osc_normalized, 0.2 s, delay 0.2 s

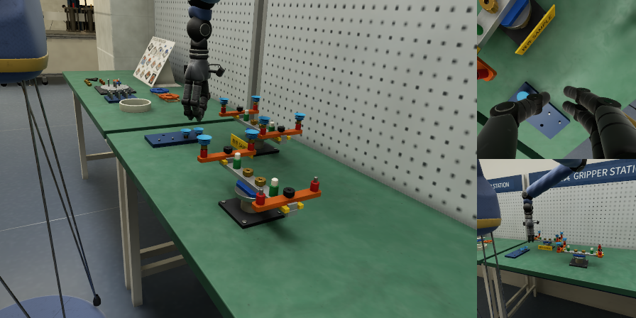R 600 16 133, 0 -1 -100, -74 -67 0, 22, tips 0 -23 177, 15 22 178, -15 22 178. Base. Camera 152 -1046 446, 46 80 -38, 88 -48 6

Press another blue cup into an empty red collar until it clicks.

[-0.023, 0.188, -0.049, 0.000, -0.004, 0.111, 0.71, 0.000, 0.000, 0.000, 0.000, 0.000, 0.000, 0.000, 0.000, 0.000, 0.000, 0.000, 0.000]
